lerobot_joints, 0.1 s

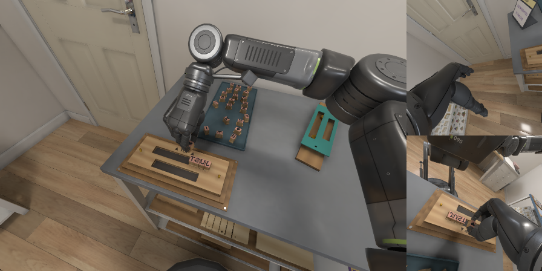R joints 116 27 -94 87 137 -86 -82, 452 -49 81, 0 0 -100, -78 63 0, 7, tips 16 31 124, 16 61 125, 7 45 63, -10 43 56, -22 42 51. L joints 25 113 33 118 111 -85 38, 385 334 276, 0 0 -100, -100 0 0, 96, tips 15 12 123, 21 -106 124, 4 -106 125, -13 -107 122, -28 -104 102. Torso joints 136. Base. Head -12 35. Camera 199 -16 405, 64 -17 -75, -20 -98 5
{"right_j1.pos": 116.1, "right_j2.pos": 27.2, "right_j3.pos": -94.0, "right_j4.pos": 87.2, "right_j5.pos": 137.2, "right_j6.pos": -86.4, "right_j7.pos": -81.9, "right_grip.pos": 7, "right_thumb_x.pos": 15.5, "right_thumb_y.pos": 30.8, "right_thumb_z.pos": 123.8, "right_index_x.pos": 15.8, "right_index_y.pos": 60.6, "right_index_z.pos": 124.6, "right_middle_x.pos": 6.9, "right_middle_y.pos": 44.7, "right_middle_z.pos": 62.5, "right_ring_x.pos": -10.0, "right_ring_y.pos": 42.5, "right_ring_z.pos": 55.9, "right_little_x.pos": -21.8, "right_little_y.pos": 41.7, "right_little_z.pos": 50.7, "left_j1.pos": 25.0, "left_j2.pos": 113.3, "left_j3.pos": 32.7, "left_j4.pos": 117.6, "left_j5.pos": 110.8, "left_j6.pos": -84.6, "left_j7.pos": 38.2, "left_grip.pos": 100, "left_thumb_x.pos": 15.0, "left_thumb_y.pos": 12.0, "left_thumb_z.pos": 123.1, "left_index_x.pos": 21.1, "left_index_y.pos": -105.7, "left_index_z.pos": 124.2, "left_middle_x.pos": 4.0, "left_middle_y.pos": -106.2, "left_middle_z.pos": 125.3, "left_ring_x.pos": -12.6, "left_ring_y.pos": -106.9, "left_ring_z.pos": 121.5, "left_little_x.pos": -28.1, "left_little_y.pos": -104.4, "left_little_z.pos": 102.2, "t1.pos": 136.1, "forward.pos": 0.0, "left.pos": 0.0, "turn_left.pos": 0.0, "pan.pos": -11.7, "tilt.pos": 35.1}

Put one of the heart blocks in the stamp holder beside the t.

{"right_j1.pos": 114.2, "right_j2.pos": 24.2, "right_j3.pos": -93.5, "right_j4.pos": 86.7, "right_j5.pos": 136.1, "right_j6.pos": -88.8, "right_j7.pos": -86.3, "right_grip.pos": 0, "right_thumb_x.pos": 16.6, "right_thumb_y.pos": 44.2, "right_thumb_z.pos": 119.9, "right_index_x.pos": 17.3, "right_index_y.pos": 49.0, "right_index_z.pos": 120.4, "right_middle_x.pos": 6.8, "right_middle_y.pos": 45.0, "right_middle_z.pos": 63.3, "right_ring_x.pos": -10.2, "right_ring_y.pos": 42.7, "right_ring_z.pos": 55.7, "right_little_x.pos": -21.4, "right_little_y.pos": 41.3, "right_little_z.pos": 51.1, "left_j1.pos": 24.9, "left_j2.pos": 113.4, "left_j3.pos": 32.7, "left_j4.pos": 117.6, "left_j5.pos": 110.8, "left_j6.pos": -84.5, "left_j7.pos": 38.3, "left_grip.pos": 100, "left_thumb_x.pos": 15.0, "left_thumb_y.pos": 12.0, "left_thumb_z.pos": 123.1, "left_index_x.pos": 21.1, "left_index_y.pos": -105.7, "left_index_z.pos": 124.2, "left_middle_x.pos": 4.0, "left_middle_y.pos": -106.2, "left_middle_z.pos": 125.3, "left_ring_x.pos": -12.6, "left_ring_y.pos": -106.9, "left_ring_z.pos": 121.5, "left_little_x.pos": -28.2, "left_little_y.pos": -104.4, "left_little_z.pos": 102.2, "t1.pos": 136.0, "forward.pos": -0.2, "left.pos": -0.1, "turn_left.pos": 0.0, "pan.pos": -11.6, "tilt.pos": 35.0}
